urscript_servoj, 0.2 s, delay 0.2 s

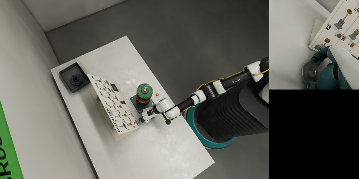R joints 43 21 58 8 -62 13, 635 -452 15, 0 0 -100, 92 -38 0, 50, tips 15 13 124, 24 78 125, 6 78 125, -10 40 62, -21 40 56. Torso joints 287. Base. Camera 870 -367 1145, -26 -26 -93, -74 67 2
servoj([0.7504, 0.3612, 1.0161, 0.1461, -1.0778, 0.2298])
rq_move(122)
set_thumb([0.015, 0.013, 0.124])
set_index([0.024, 0.078, 0.125])
set_middle([0.006, 0.078, 0.125])
set_ring([-0.010, 0.040, 0.062])
set_little([-0.021, 0.040, 0.056])
set_torso([0.287])
set_base([0.000, 0.000, 0.0000])

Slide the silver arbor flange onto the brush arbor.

servoj([0.7790, 0.3828, 1.1482, 0.1583, -1.2382, 0.2356])
rq_move(162)
set_thumb([0.016, 0.035, 0.121])
set_index([0.023, 0.066, 0.123])
set_middle([0.006, 0.066, 0.122])
set_ring([-0.010, 0.041, 0.057])
set_little([-0.021, 0.040, 0.054])
set_base([0.000, 0.000, -0.0002])
